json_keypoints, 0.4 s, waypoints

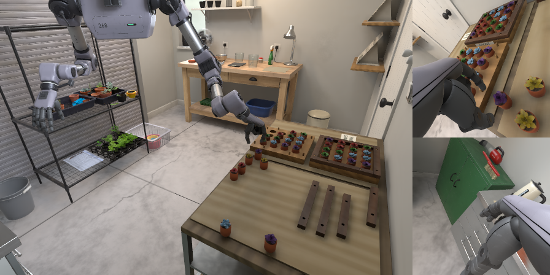R 259 -290 214, 0 -1 -100, 100 0 0, 96, tips 15 -12 123, 26 105 124, 5 106 125, -16 106 122, -40 102 103. L 289 578 101, 0 0 -100, 26 -97 0, 28, tips 15 -17 124, 23 -76 126, 5 -44 74, -11 -40 66, -27 -38 59. Base. Camera 1235 317 622, -88 4 -46, 5 100 -2
{"right": {"points": [259.4, -289.3, 334.4, 201.2, -290.1, 214.5, 317.2, -290.2, 214.3], "thumb": [15.0, -12.0, 123.1], "index": [25.9, 105.4, 124.4], "middle": [5.0, 106.3, 125.3], "ring": [-16.1, 106.2, 121.7], "little": [-39.7, 102.0, 103.2]}, "left": {"points": [289.5, 577.2, 220.6, 295.6, 554.4, 100.6, 283.2, 600.9, 100.7], "thumb": [14.7, -16.9, 124.1], "index": [23.1, -76.3, 125.8], "middle": [5.0, -43.7, 73.9], "ring": [-11.3, -40.1, 65.7], "little": [-27.1, -37.7, 59.2]}, "base": [0.0, 0.0, 0.000]}

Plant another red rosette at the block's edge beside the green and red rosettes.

{"right": {"points": [259.5, -289.6, 334.4, 201.3, -290.2, 214.5, 317.3, -290.2, 214.2]}, "left": {"points": [409.6, 486.2, 209.2, 415.8, 463.6, 89.1, 403.4, 509.8, 89.3], "thumb": [14.6, -16.7, 124.1], "index": [22.8, -76.4, 125.7], "middle": [5.0, -43.8, 73.7], "ring": [-11.4, -40.1, 65.8], "little": [-27.3, -37.7, 59.3]}}
